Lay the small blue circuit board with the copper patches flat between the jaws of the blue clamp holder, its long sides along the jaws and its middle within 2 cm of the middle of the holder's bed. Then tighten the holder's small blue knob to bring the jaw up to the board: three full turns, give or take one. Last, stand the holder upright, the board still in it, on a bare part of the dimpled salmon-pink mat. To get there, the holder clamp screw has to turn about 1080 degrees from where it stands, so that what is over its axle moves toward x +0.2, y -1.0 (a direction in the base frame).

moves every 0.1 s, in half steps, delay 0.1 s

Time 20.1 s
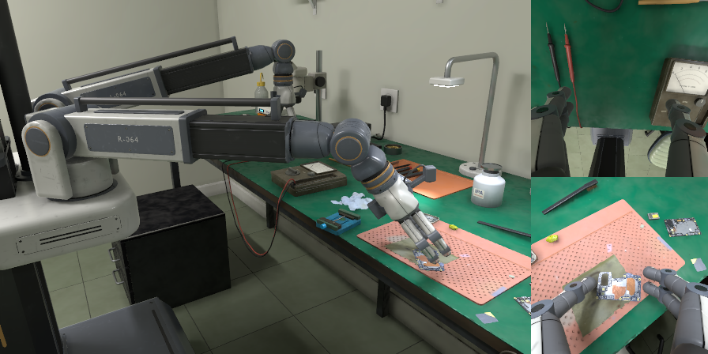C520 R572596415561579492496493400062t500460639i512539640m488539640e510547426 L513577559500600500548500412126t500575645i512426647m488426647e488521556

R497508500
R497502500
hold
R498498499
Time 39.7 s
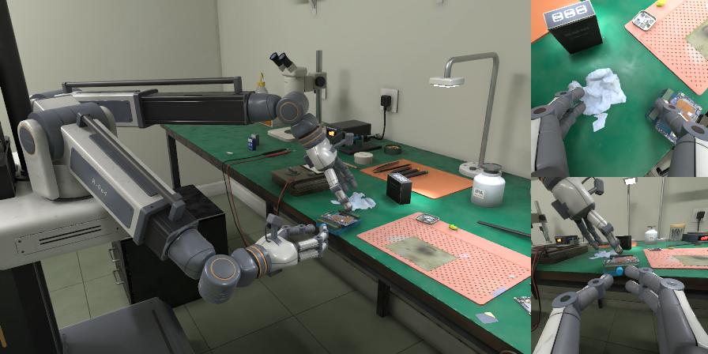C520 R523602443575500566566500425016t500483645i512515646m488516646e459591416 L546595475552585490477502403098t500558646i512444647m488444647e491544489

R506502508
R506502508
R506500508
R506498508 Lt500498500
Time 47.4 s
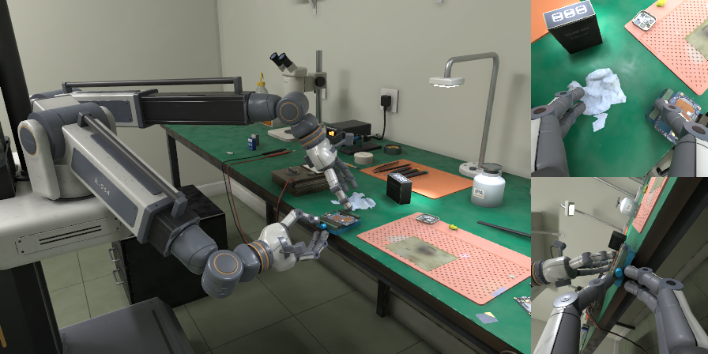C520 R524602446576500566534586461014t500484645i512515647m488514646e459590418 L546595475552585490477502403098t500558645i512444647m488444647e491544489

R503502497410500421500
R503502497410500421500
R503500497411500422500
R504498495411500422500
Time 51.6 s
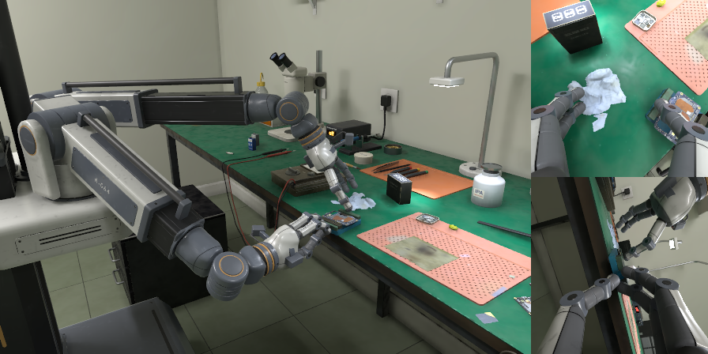C520 R526602444575500566525407472000t500492644i512510646m488503644e461591416 L546595475552585490477502403098t500558645i512444647m488444647e491544489

R497504503590500579500
R497504503590500579500
R496502505590500579500
R498502506590500579500
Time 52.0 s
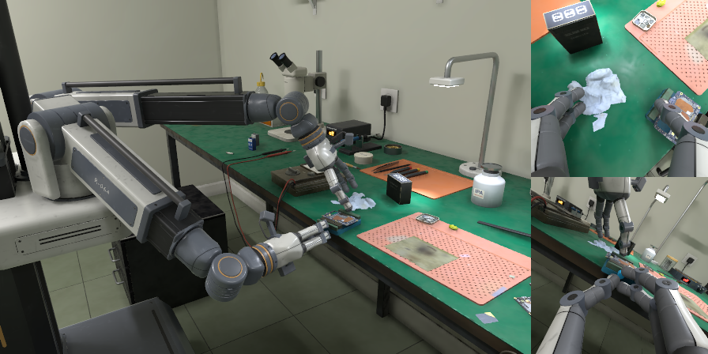C520 R526603445575500566559456432000t500492644i512511647m488503644e461591417 L546595475552585490477502403098t500558645i512444647m488444647e491544489

R498500506590500579500
R498500506588500579500
R498500506588500579500
R498498506590500579500
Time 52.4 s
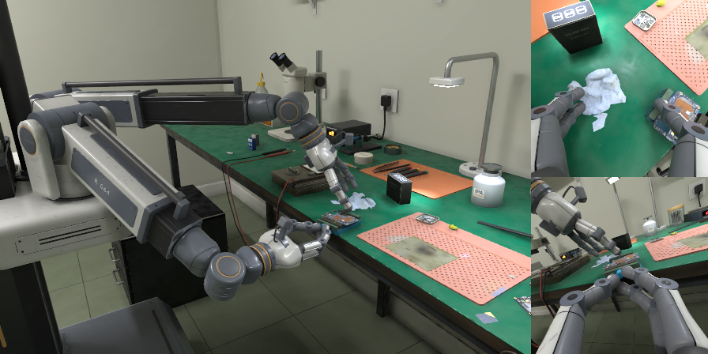C520 R525602445575500566559546433000t500492644i512510646m488503644e460591418 L546595474552585490477502403097t500558645i512444647m488444647e491544489

R498496506590500579500 Lt500499501
R498496506590500579500
R499494504590500579500
R500494503590500579500
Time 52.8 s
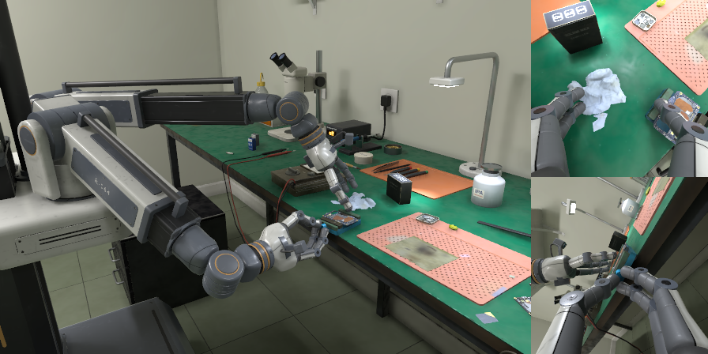C520 R524602446576499565518597481000t500491644i512509646m488503644e459590418 L546595475552585490477502403097t500558646i512444647m488444647e491544489

R502494501589500580500
R502494501589500580500
R503494500590500579500
R503496500590500579500t500503499i500496498m500502501
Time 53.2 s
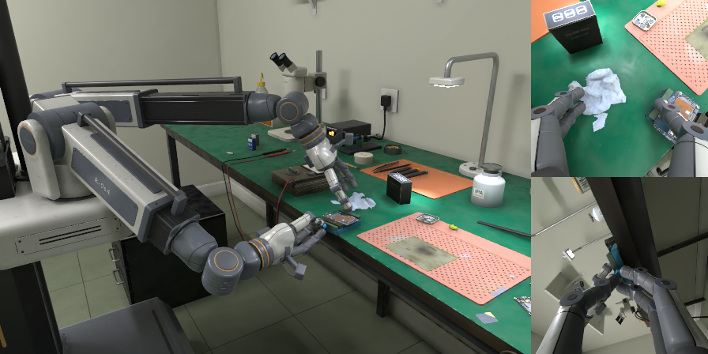C520 R524600446576500565465584541000t500491644i512509646m488502644e459589418 L546595475552585490477502403098t500558646i512444647m488444647e490544489

R504498498590500579500 Lt500499500
R504498498590500579500
R506498500590500579500
R506500500584500574500
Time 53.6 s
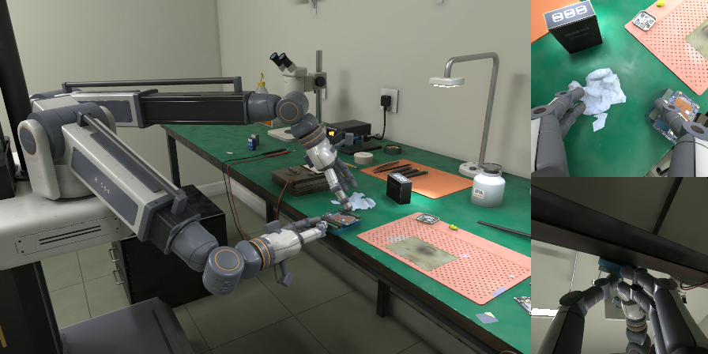C520 R525600445576500565436517575000t500491645i512509646m488504645e460588417 L546595475552585490477502403098t500558646i512444647m488444647e491544489

R503500500554498548500
R502500501523498519500
hold
hold
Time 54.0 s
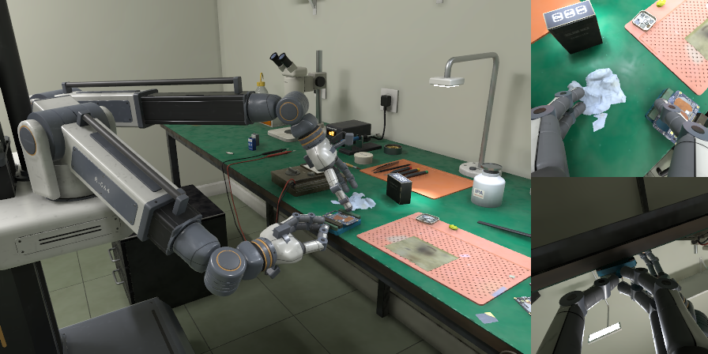C520 R526600444575500566436474573000t500491645i512509646m488504645e461589417 L546595475552585490477502403097t500558646i512444647m488444647e491544489

Rt500502499i500497499
Rt500501500i500499500
Rt500499500i500501500m500501500
Rt500498500i500502500m500503500
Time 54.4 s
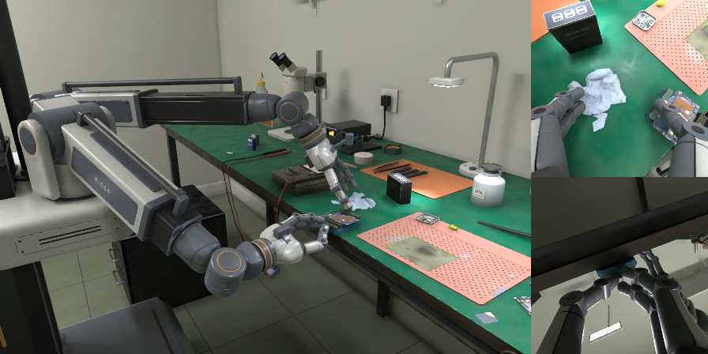C520 R526600444575500566436474573000t500491645i512510646m488504645e461589417 L546595475552585490477502403097t500558646i512444647m488444647e491544489

Rt500496500i500503500m500504500
Rt500496500i500504500m500504500
Ri500502500
hold
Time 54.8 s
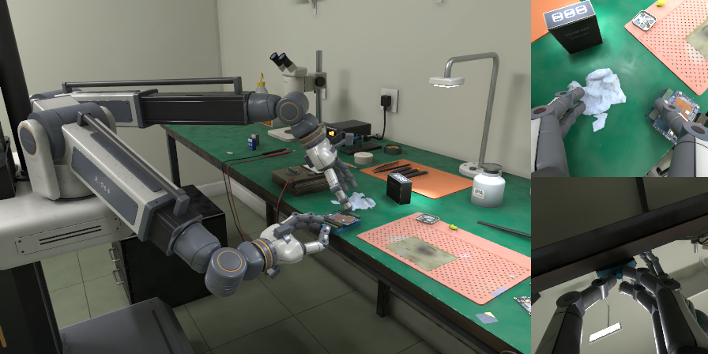C520 R526600445575500566436474573007t500486645i512513646m488508645e461589417 L546595475552585490477502403098t500558646i512444647m488444647e490544489

Rt500499500i500501500m500504501
R497498500494500495500m500505501
R496498499485500487500t500499501m500505502
R494498500462500468500
R496498502440500447500m500502501
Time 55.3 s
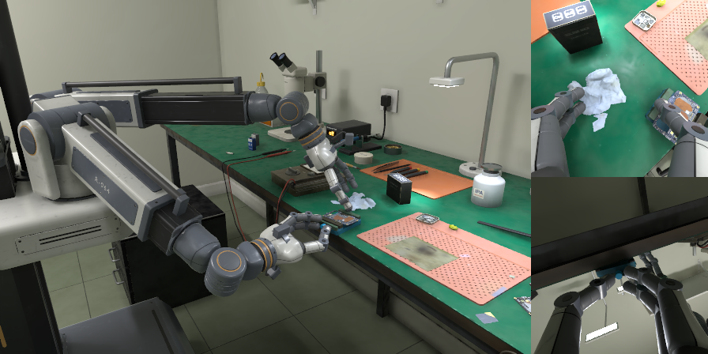C520 R525600445575500566435480574011t500485645i512514646m488513646e460589417 L546595475552585490477502403098t500558646i512444647m488444647e491544489

R496498505422500431500t500499500
R496500505414500425500m500501500
R495502506411500422500
R496502505410500421500
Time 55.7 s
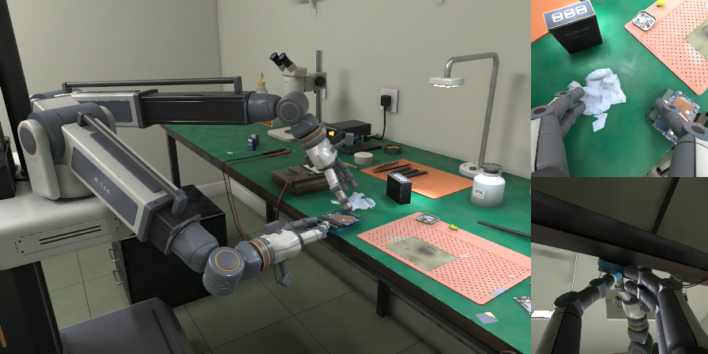C520 R524600445575500566444553564013t500484646i512515646m488514647e459589418 L546595475552585490477502403098t500558646i512444647m488444647e491544489

R496502505410500421500
R497504503410500421500
R499504502410500421500
R502504501410500421500
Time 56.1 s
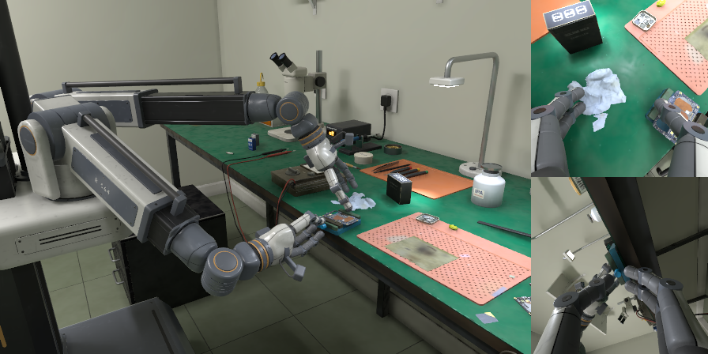C520 R524601446575500566488598514013t500484645i512515646m488515647e459590418 L546595475552585490477502403098t500558646i512444647m488444647e491544489

R500504500410500421500
R500504500410500421500
R501504498410500421500
R503502497410500421500
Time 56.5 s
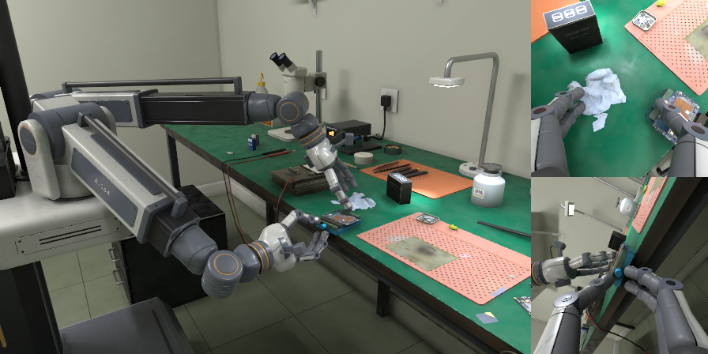C520 R524602446576500565534586461013t500484645i512515646m488515647e459590418 L546595475552585490477502403098t500558646i512444647m488444647e491544489

R504502495411500422500
R504500495411500422500
R503500497410500421500
R503498497410500421500
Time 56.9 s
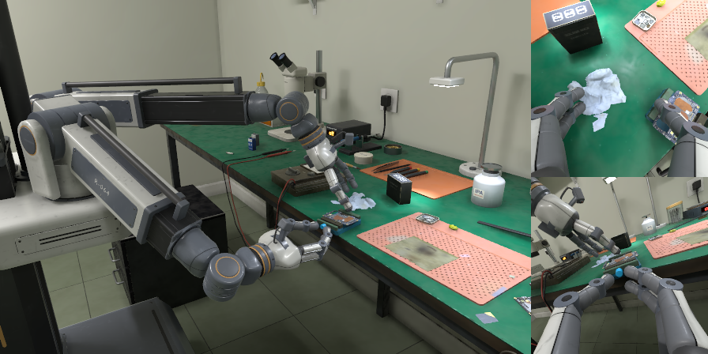C520 R525603445576500565564520426013t500484645i512515646m488515647e460591417 L546595475552585490477502403098t500558646i512444647m488444647e491544489

R504496495410500421500
R504494495408500423500
R503494497408500423500
R501494498410500421500
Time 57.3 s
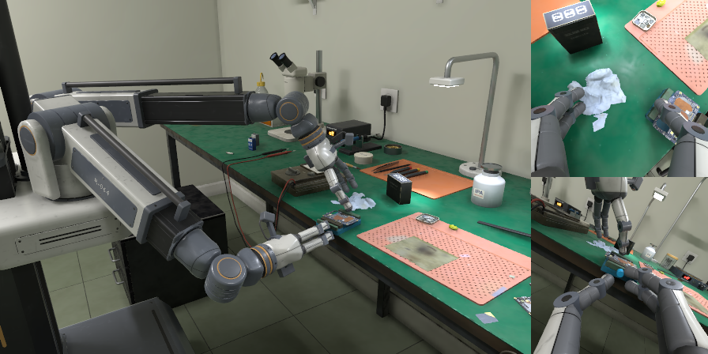C520 R526603444576500565549433444013t500484645i512515646m488515647e461591416 L546595475552585490477502403098t500558646i512444647m488444647e491544489

R501492498410498421500
R501492498410500421500
R500492500410500421500
R499492502410500421500
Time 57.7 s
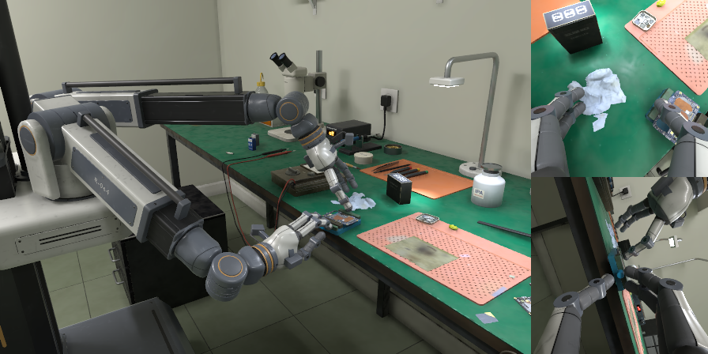C520 R526602443575500566507401492013t500484645i512515646m488515647e461590416 L546595475552585490477502403098t500558646i512444647m488444647e491544489

R497492503410500421500
R497492503416500426500
R499496502445500454500
R499496502477500481500
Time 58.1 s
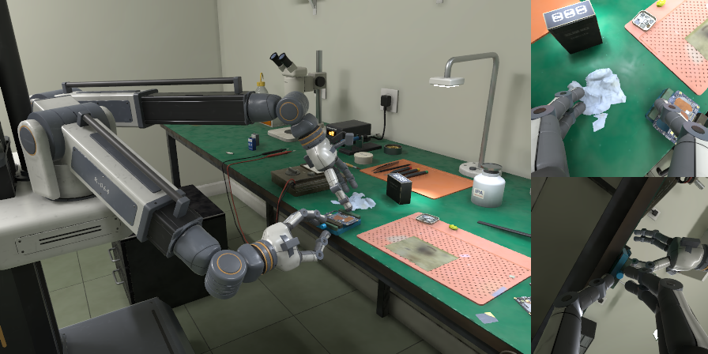C520 R526600444575500566457424549013t500484645i512515646m488515647e461589416 L546595475552585490477502403098t500558646i512444647m488444647e491544489

R499498502495500496500
hold
hold
R502498501t500505500i500495500m500495500
R503498503
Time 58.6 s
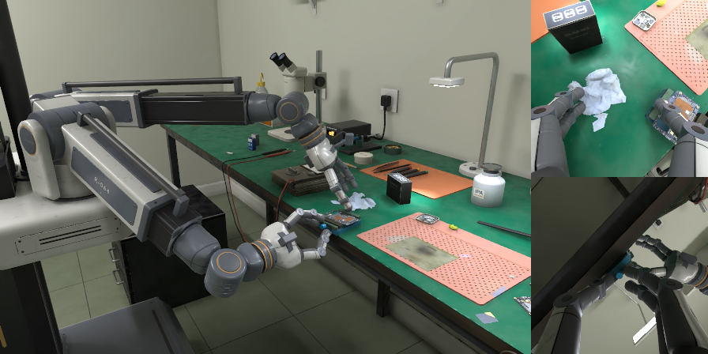C520 R526600444575500566451433556013t500484645i512514646m488515647e461589416 L546595475552585490477502403098t500558646i512444647m488444647e491544489

Rt500505500m500495500
Rt500505500i500495500m500495500
Rt500501500i500499500m500495500
R499498502506500505500m500495500
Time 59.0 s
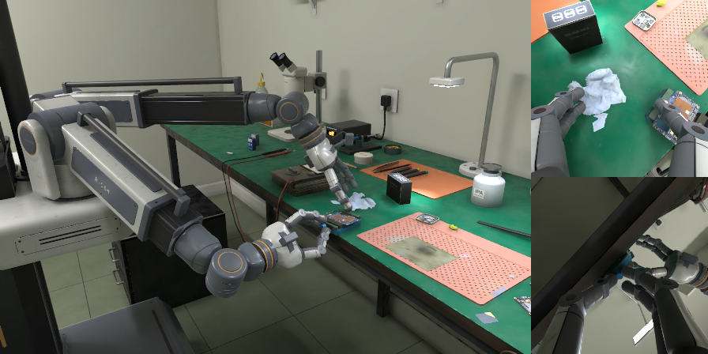C520 R526600444575500566451433556003t500489646i512510647m488509647e461589417 L546595475552585490477502403098t500558646i512444647m488444647e491544489

R502500501535500530500t500504498i500497498m500499499
R503502500566500558500t500508497i500494498m500497498
R501504498586500575500t500511495i500492497m500496497
R500504500589500578500
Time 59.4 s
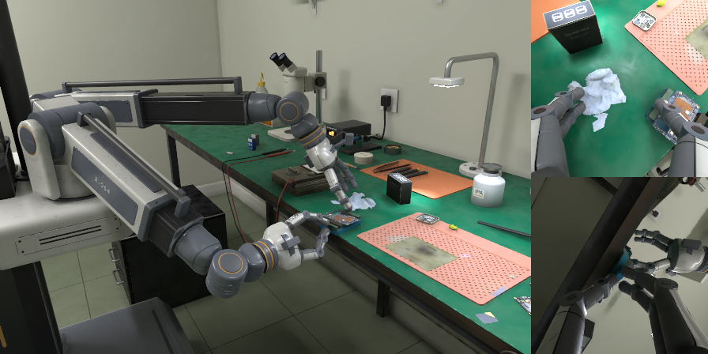C520 R526601444575500566472410532000t500491645i512510647m488505645e461589416 L546595475552585490477502403098t500558646i512444647m488444647e491544489

R500504500590500579500t500509496i500491496
R499504502590500579500t500508497
R499504502590500579500
R497504503589500578500i500490496
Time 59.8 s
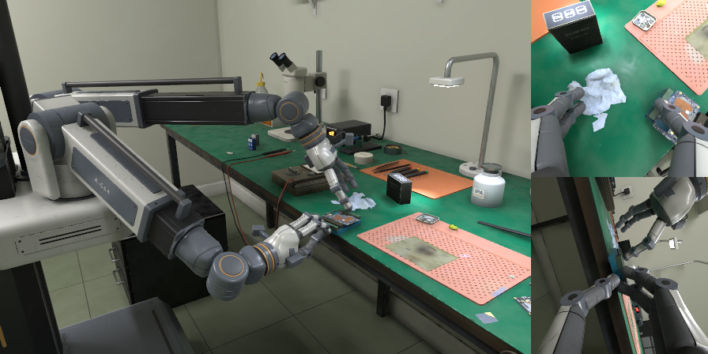C520 R526602444575500566525408471000t500492645i512510647m488503644e461591416 L546595475552585490477502403098t500558646i512444647m488444647e491544489

R497504503589500578500
R497502503590502579500
R496502505589502580500
R496502505590500579500
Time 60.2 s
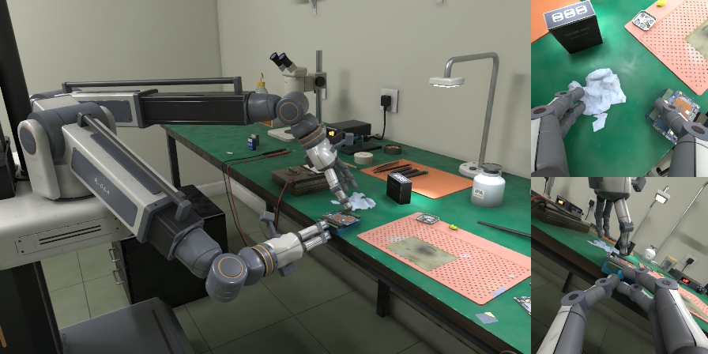C520 R526603445576500566561465429000t500492645i512511647m488503644e461591417 L546595475552585490477502403098t500558646i512444647m488444647e491544489

R496502505590500579500
R496500505590500579500
R496500505589500580500
R498498506590500579500
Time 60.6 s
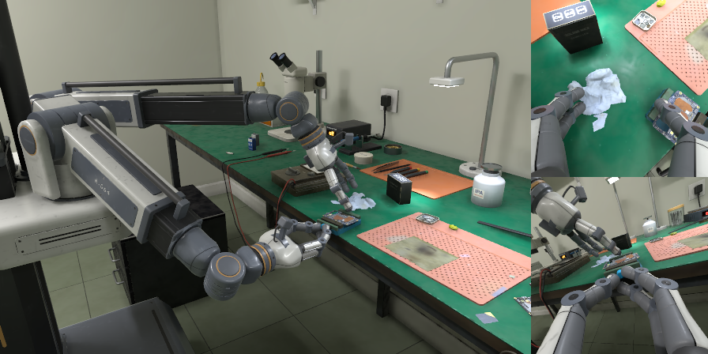C520 R525602445576499566558546433000t500492645i512510647m488503644e460591418 L546595475552585490477502403098t500558646i512444647m488444647e491544489

R498498506590500579500
R496496505590500579500
R497496503589500580500
R499496502589498580500
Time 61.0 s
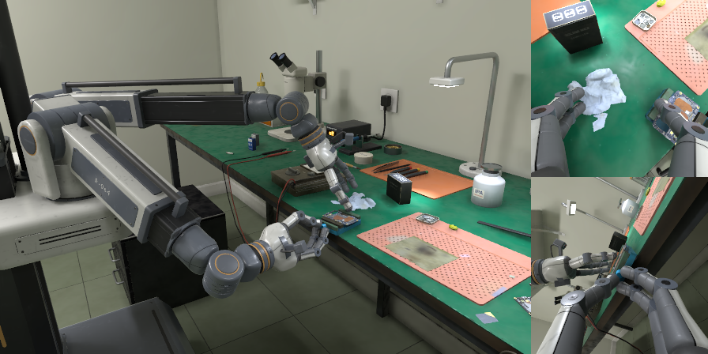C520 R524602446576499565524593473000t500491645i512510647m488503644e459590418 L546595475552585490477502403098t500558646i512444647m488444647e491544489

R500496503590500579500
R502494501590500579500
R502494501590500579500
R503496500589500578500
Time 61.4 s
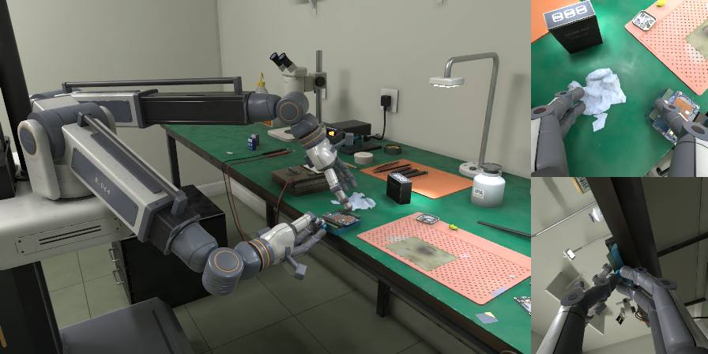C520 R525600446576500565465584541000t500490646i512509646m488502644e460589418 L546595475552585490477502403098t500558646i512444647m488444647e491544489

R503496500589500578500
R504498498590500579500
R504498498590498579500
R504500498584498574500
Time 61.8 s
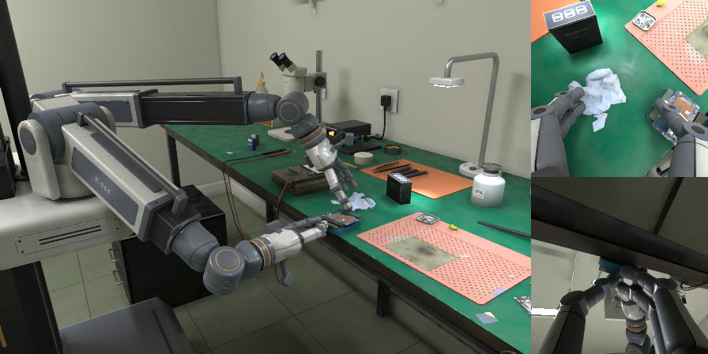C520 R525600445576500565437528573000t500491646i512509646m488502644e460588418 L546595475552585490477502403098t500558646i512444647m488444647e491544489

R502500501555500549500
R499500502523500522500
hold
hold
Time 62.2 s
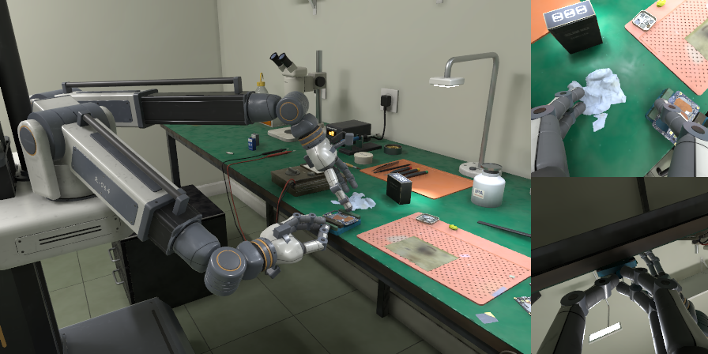C520 R526600444576500565437474573000t500491645i512509646m488502644e461588417 L546595475552585490477502403098t500558646i512444647m488444647e491544489

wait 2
Rt500504498i500496498
Rt500499500i500499500
Rt500498500i500501500m500502500
Rt500498500i500503500m500503500
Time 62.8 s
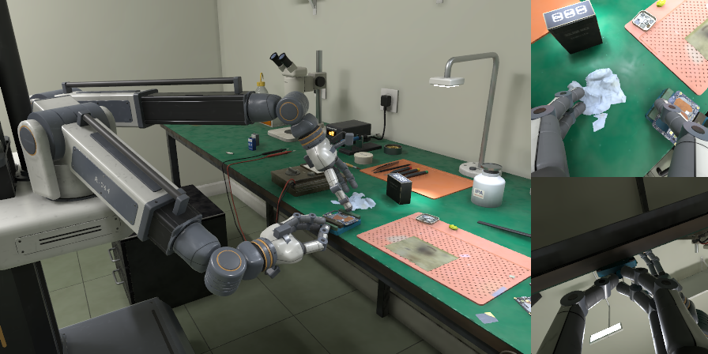C520 R526600444576500566437474573000t500490646i512510647m488502644e461588417 L546595475552585490477502403098t500558646i512444647m488444647e491544489

Rt500497500i500504500m500505501
Rt500496500i500505500m500507501
Rt500496500i500503500m500508502
Rm500507502
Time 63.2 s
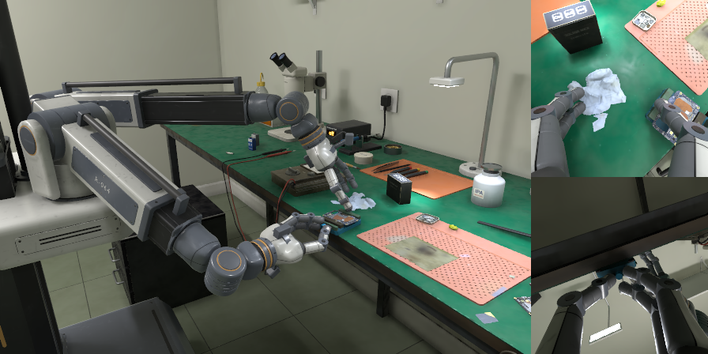C520 R526600445575500566437474573006t500486646i512513647m488507644e461588417 L546595475552585490477502403098t500558646i512444647m488444647e491544489

Rm500505502
Rm500503501
R500498500497500497500
R497498500492500491500
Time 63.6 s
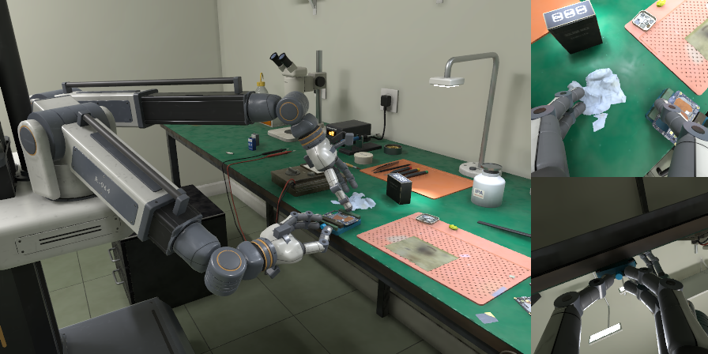C520 R526600445575500566437474573013t500483646i512515647m488514646e461588417 L546595475552585490477502403098t500558646i512444647m488444647e491544489

R497498500475500477500m500501500
R496498502451500456500
R495498503428500439500
R495498506417500428500
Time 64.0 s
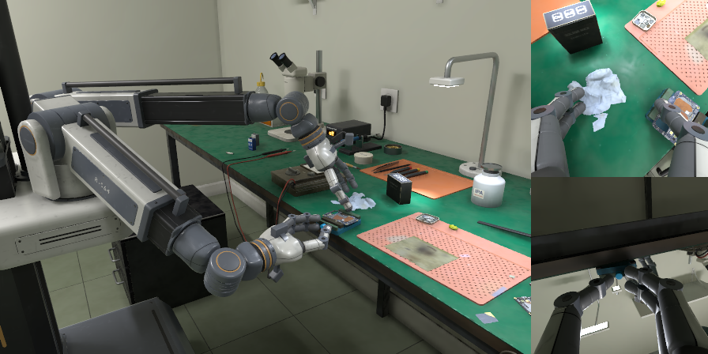C520 R525600445575500566434506575014t500483646i512515647m488515647e460589417 L546595475552585490477502403098t500558646i512444647m488444647e491544489

R496500505413500424500
R496502505411500422500
R496502505410500421500
R497502503410500421500
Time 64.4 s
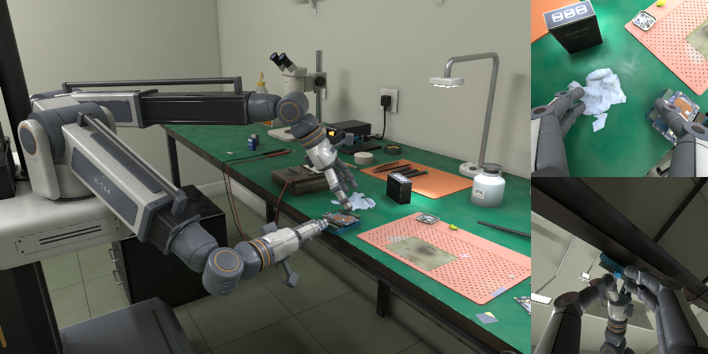C520 R524600445575500566452569555014t500483646i512515647m488515647e459589418 L546595475552585490477502403098t500558646i512444647m488444647e491544489

R499504502410500421500
R499504502410500421500
R499504502410500421500
R500504500410500421500
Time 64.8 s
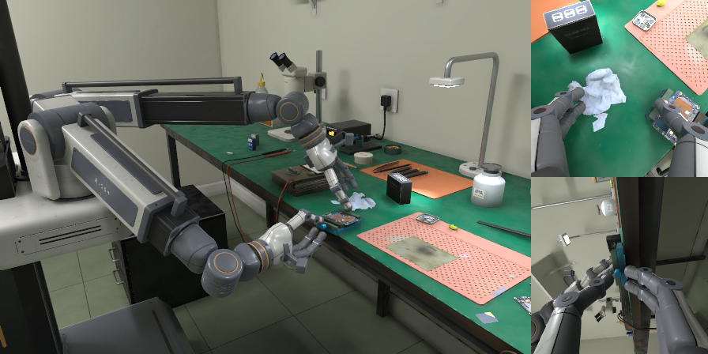C520 R524602446576500566501600498014t500483646i512515647m488515647e459590418 L546595475552585490477502403098t500558646i512444647m488444647e491544489

R501504498410500421500
R503504497410500421500
R503502497410500421500
R503502497410500421500
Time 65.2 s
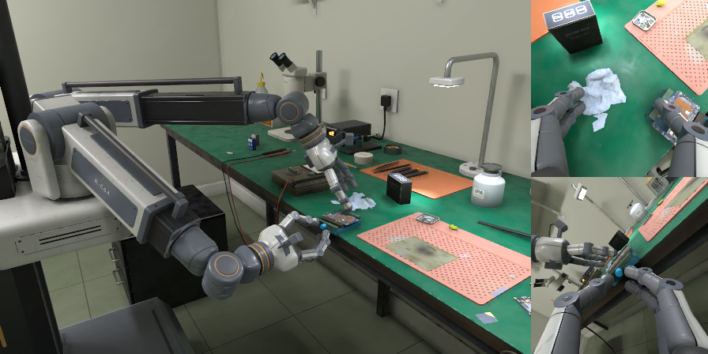C520 R524603445576500566549566443014t500483646i512515647m488515647e459591418 L546595475552585490477502403098t500558646i512444647m488444647e491544489

R503500497410500421500
R504498495410500421500
R504496495410500421500
R504496495410500424500
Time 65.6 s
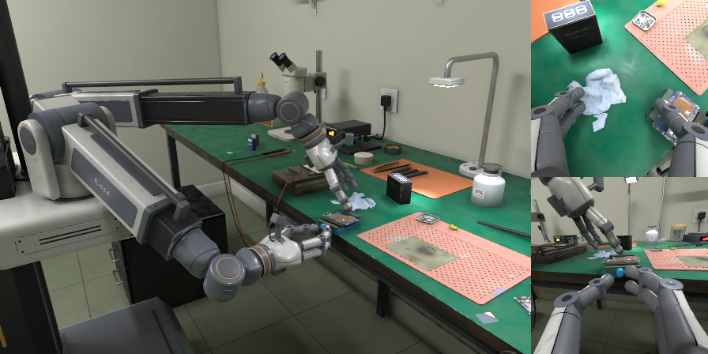C520 R525603444575499566564478426014t500483646i512515647m488515647e460591417 L546595475552585490477502403098t500558646i512444647m488444647e491544489

R503496497410500424500
R503494497410500421500
R501492498410500421500
R501492498410500421500
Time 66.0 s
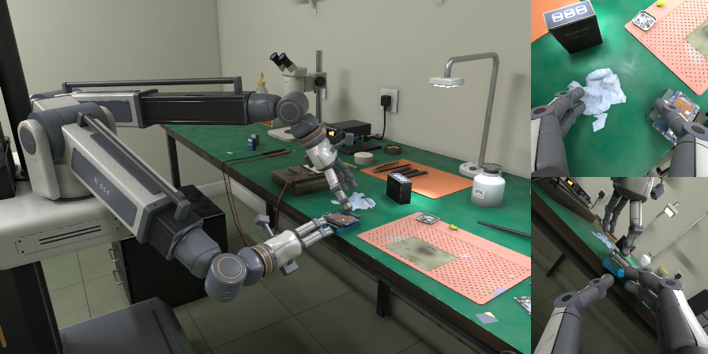C520 R526602444575500566533414462014t500483646i512515647m488515647e461591416 L546595475552585490477502403098t500558646i512444647m488444647e491544489

R500492500410500421500
R500492500410498421500
R499490502410500421500
R497492503410500421500
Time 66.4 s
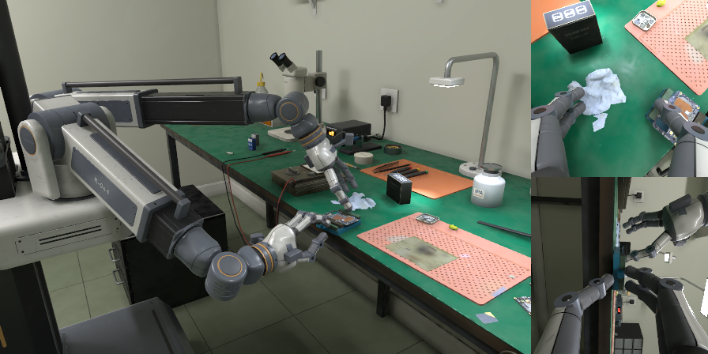C520 R526601443575500566480405522014t500483646i512515647m488515647e461590416 L546595475552585490477502403098t500558646i512444647m488444647e491544489

R497494503429500438500
R499496502462500468500
R499498502488500490500
hold
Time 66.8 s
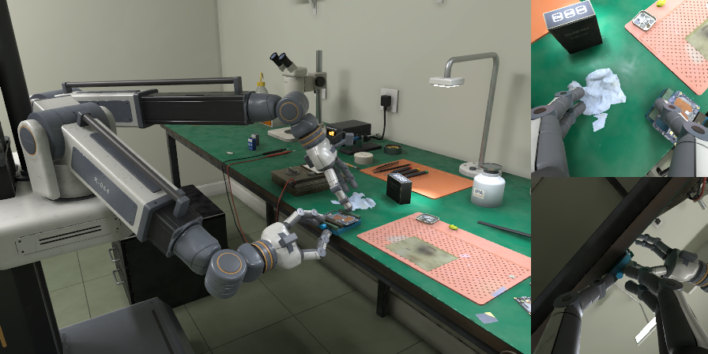C520 R526600444575500566451433556014t500483646i512515647m488515647e461589416 L546595475552585490477502403098t500558646i512444647m488444647e491544489

hold
R502498501t500505500i500496500m500496500
R503498503t500506500i500495500m500495500
Rt500506500i500495500m500495500
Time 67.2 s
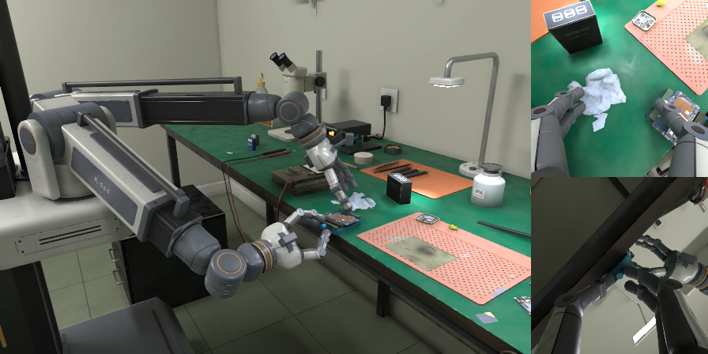C520 R526600444575500566451433556008t500487646i512512647m488512647e461589416 L546595475552585490477502403098t500558646i512444647m488444647e491544489

Rt500506500i500495500m500495500
Rt500501500i500495500m500495500
R500498503506500505500i500500499m500495500
R502500501535500532500t500505498i500497498m500499499
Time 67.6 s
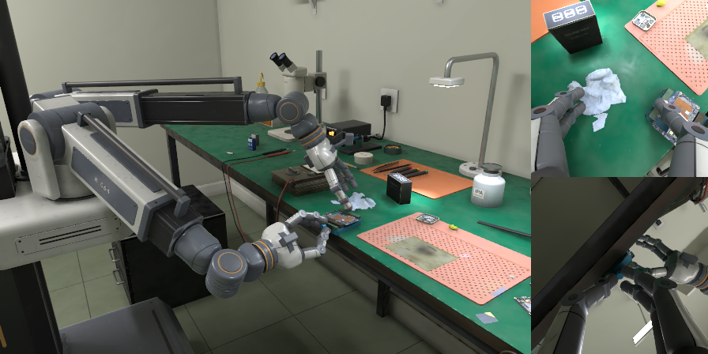C520 R526600444575500566452432555002t500489646i512510647m488507647e461589416 L546595475552585490477502403098t500558646i512444647m488444647e491544489

R503502500569500561500t500509496i500495497m500498498
R501504498589500578500t500511495i500493497m500496497 Lt500499500
R500504500594500581500i500492497
R499504502594500581500t500510496i500491497
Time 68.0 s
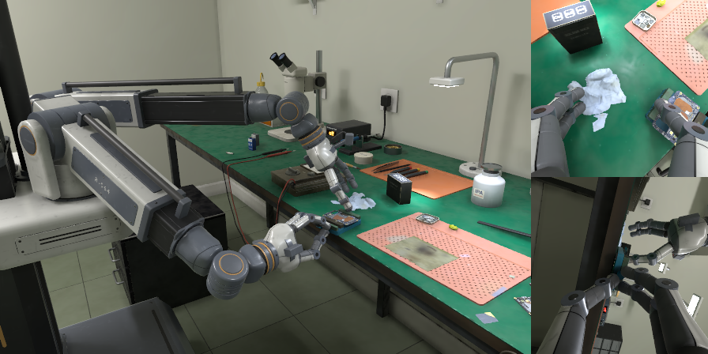C520 R526601444575500566486402516000t500492645i512510647m488504644e461590416 L546595475552585490477502403098t500558645i512444647m488444647e491544489

R499504502594500581500t500509496
R499504502594502581500
R497502503594502581500i500489496
R497502503594500581500
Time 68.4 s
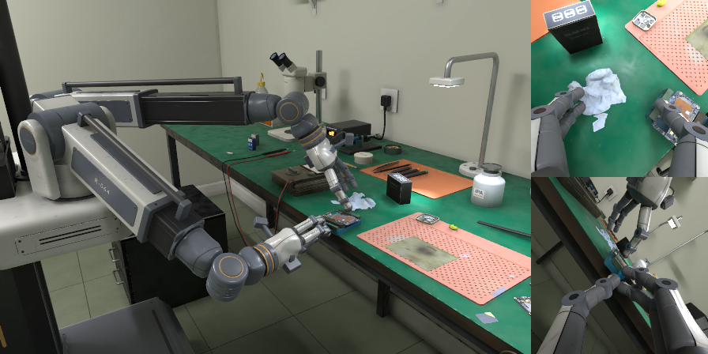C520 R526602444575500566540420454000t500492645i512511647m488503644e461591416 L546595475552585490478502403098t500559645i512444647m488444647e491544489

R497502503595500583500
R496502505595500583500
R496502505592500583500i500490497 Lt500499501
R496502505592500583500
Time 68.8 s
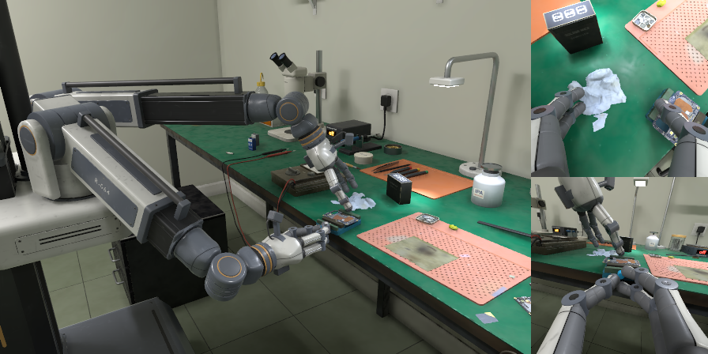C520 R525602445575499566566505425000t500492645i512511647m488503644e460591417 L546595475552585490478502403098t500559645i512444647m488444647e491544489

R496500505592500583500
R496498505595500583500
R498498506595500583500
R498498506595500583500i500490495
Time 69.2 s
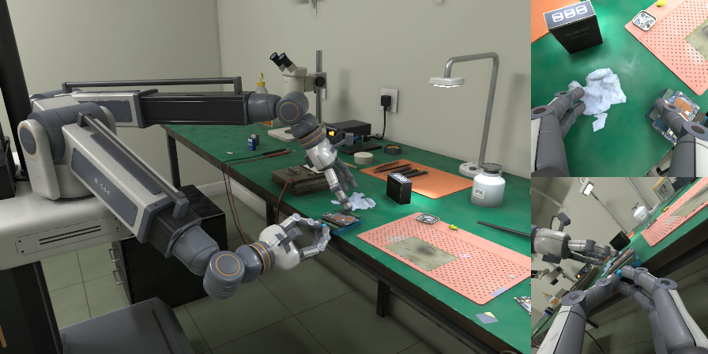C520 R525602446575499566540580455000t500492645i512510647m488503644e460590418 L546595475552585490478502403098t500559646i512444647m488444647e491544489

R499496504592500583500 L497510500
R499496504592500583500
R499496502592500583500 L499508502
R499496502594500581500
